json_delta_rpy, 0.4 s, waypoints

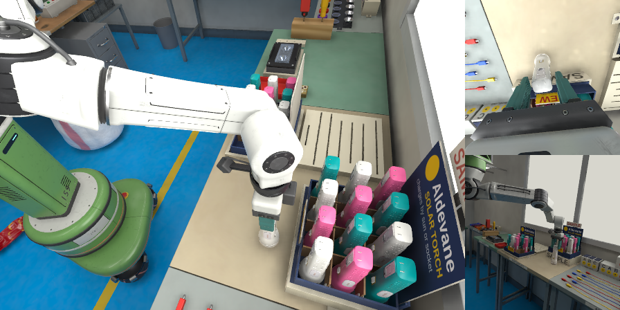R 826 -381 127, 0 0 -100, 31 95 0, 51. Base. Camera 786 -618 630, -5 63 -78, 99 -6 -11

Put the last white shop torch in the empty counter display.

{"arm": {"position": {"x": -0.2, "y": -0.5, "z": -5.5}, "rotation": {"roll": -0.2, "pitch": -0.2, "yaw": 0.1}, "grip": 0.09}}
